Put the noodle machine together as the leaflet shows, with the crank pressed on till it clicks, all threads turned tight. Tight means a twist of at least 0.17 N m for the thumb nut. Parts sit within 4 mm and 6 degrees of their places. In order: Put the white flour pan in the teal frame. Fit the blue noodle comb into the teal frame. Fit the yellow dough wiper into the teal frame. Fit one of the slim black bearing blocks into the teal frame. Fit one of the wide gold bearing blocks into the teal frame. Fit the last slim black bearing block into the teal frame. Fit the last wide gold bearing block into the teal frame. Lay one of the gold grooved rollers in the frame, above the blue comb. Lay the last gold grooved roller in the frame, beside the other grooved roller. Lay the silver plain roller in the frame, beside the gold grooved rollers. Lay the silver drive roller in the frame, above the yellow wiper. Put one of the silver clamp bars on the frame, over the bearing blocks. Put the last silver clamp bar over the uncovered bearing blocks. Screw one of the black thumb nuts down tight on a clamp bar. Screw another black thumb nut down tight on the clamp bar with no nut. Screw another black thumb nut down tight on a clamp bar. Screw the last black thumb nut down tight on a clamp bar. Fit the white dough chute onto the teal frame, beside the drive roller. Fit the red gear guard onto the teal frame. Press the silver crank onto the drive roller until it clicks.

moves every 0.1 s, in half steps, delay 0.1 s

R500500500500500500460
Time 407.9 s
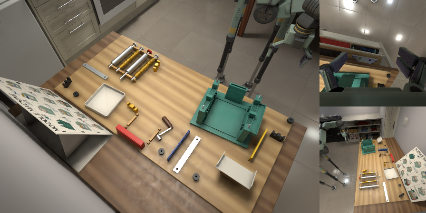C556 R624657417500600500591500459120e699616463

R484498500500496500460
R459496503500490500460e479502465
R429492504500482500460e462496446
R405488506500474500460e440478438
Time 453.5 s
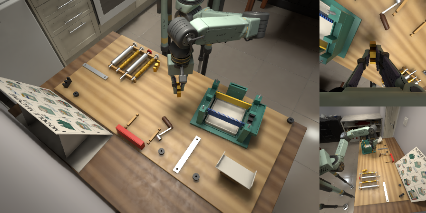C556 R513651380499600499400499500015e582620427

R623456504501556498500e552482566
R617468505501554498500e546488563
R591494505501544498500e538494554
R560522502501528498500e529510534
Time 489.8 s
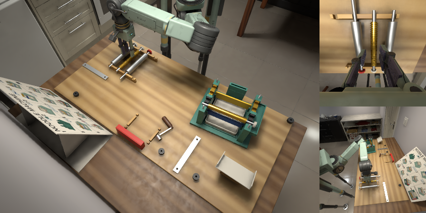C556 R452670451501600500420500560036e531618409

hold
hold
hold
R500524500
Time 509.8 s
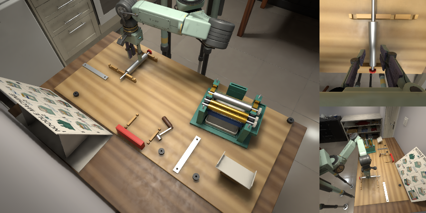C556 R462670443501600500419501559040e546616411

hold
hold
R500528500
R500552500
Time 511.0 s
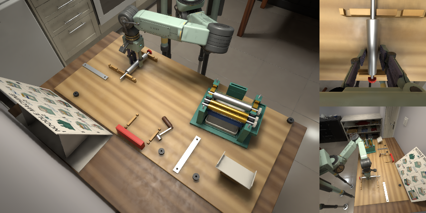C556 R462680443500600500419500559035e546620410

hold
hold
hold
hold
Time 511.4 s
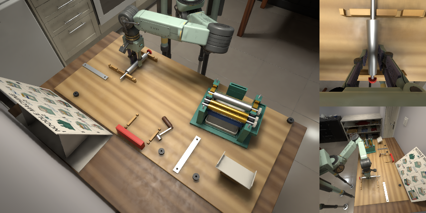C556 R462680443500600500419500559027e546620410

hold
R504472498500502500500
R511446493500504500500
R539432475496514502500
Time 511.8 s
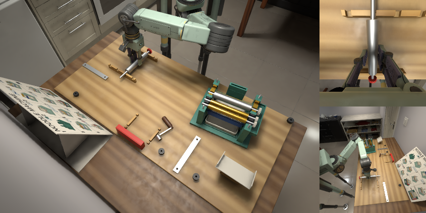C556 R462676443499600500420500560027e546620410

R569430456493528502500e581516517
R592438441490536502500e599538521
R601448433489540501500e615530539
R604454432487540500500e624498570
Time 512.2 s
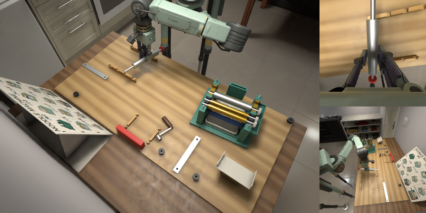C556 R475664435497600496432501573027e562623414

R604452432487540500500e621484588
R603450434487540500500e605490590
R605450431486542499500e593498591
R605450431486542499500e579500590
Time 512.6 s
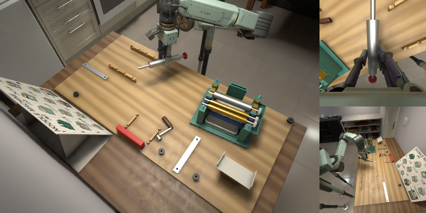C556 R497654420493599488457508590027e587623431

R601452433486540499500e565496589
R604454432484540497500e553494587
R605458431484540495500e544492582
R606472429484540495500e537508566
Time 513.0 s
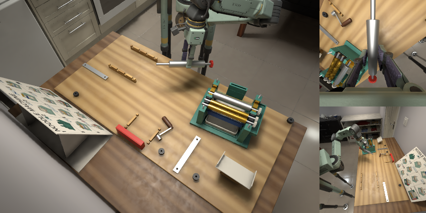C556 R523643404488597479490519598027e602623450

R608486428483540496500e532516559
R609496426481540495500e527530543
R610500427481540492500e522530533
R609506426481540492500e519526528
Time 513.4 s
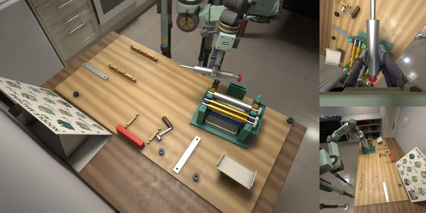C556 R547640388484594471521532592027e609627462

R598512433481536492500e514534514
R568534455487524494500e514546509
R536558475493514497500e512546510
R512556489e510536510
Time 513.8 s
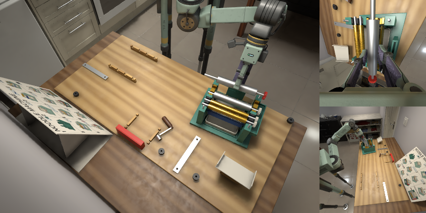C556 R564644377480592466542539582027e613635466

R503540497
R499518502
R499504502
hold
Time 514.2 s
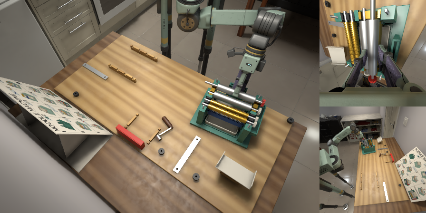C556 R566654375480592465544540580027e614641468

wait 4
R500502503487500507500
R502508504473500514500
R505512504471500517500
R503512503475500515500
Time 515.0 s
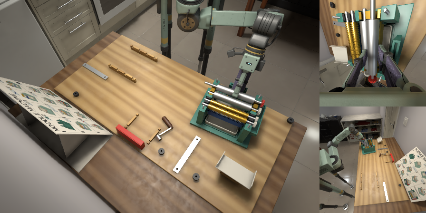C556 R566655376476587456542550576027e616647472

R499514502485500509500
R499514502
hold
hold
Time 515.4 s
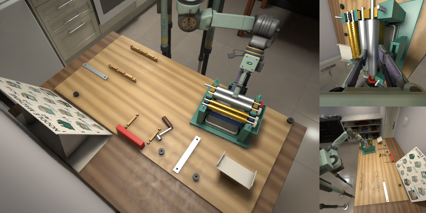C556 R566659376470579446538561569027e617658478

R500500500
hold
R500502500500500500510
R500502500500500500505
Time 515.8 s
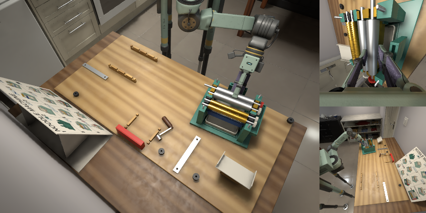C556 R566659376470579446538561569027e617658479

hold
hold
hold
hold
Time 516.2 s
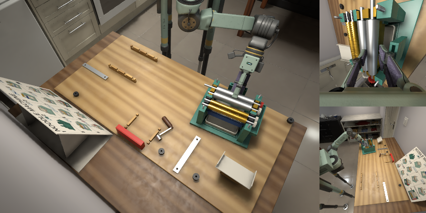C556 R566659376470579446538562569033e617658479

R500500500503500500500
R502492501513500493500
R503482505524500486500
R504468508534500481500
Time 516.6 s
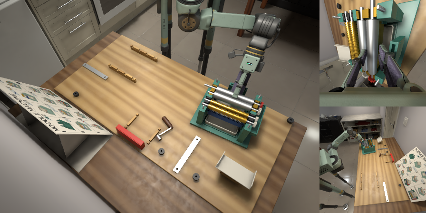C556 R566658376472582450539558572033e617655477

R500458503535498482506
R486452486526488490500
R465452464518474500500
R441468436518456507500
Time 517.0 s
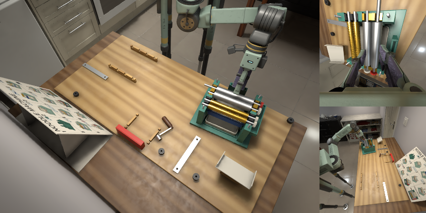C556 R565649375483594470539534586038e613635466

R420486414522440508500
R410496404522434508500
R409498403521430506500
R410508404520430504500
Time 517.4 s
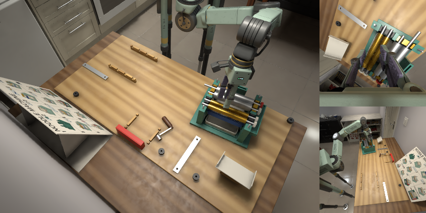C556 R550645359488597479503521598039e598621444

R412522405519432502500
R420550414516438500500
R429576422511444499500
R436590427510448498500
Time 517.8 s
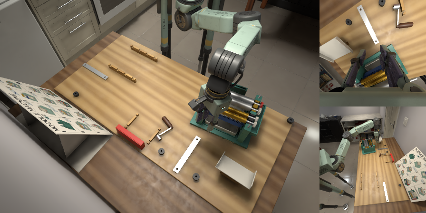C556 R530652338495600492451505587039e573617422

R439592432510452498500
R447582442508458496500
R457570452505466497500
R471554466503476497500
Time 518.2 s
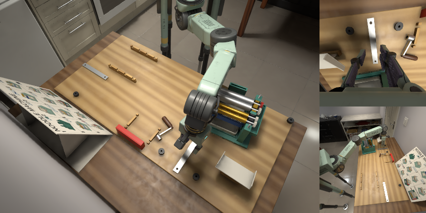C556 R519668326498600498427500568039e552626409

R485540480501486498500
R495522491
hold
R500502500
